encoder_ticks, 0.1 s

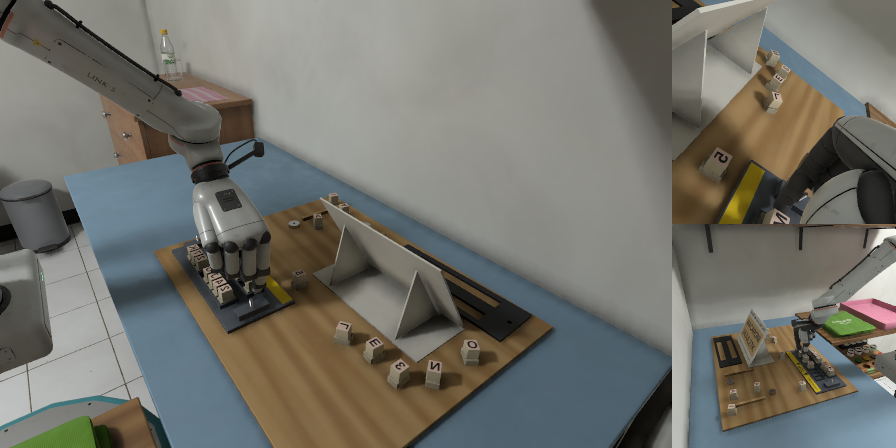R joints 12 12 119 -65 61 94, 517 -225 48, -1 0 -100, -1 -100 0, 12, tips 21 41 177, 22 86 178, 10 64 90, -14 60 79, -31 60 72. Torso joints 424. Base. Camera 296 -806 511, 51 71 -49, 81 -58 0
2183,2188,3403,1310,2741,3120,12,21,41,177,22,86,178,10,64,90,-14,60,79,-31,60,72,424,0,0,2048

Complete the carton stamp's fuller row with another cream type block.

2183,2188,3403,1310,2741,3120,12,21,43,177,21,89,178,9,62,99,-14,58,87,-30,57,79,424,0,0,2048
